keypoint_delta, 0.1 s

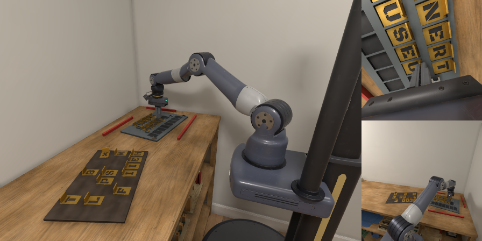R -131 442 1119, 0 100 0, -89 0 45, 2. Base. Camera 468, 0 39 92, 100 -1 0

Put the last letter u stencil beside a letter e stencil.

R501500500512500493485499507 B500500500
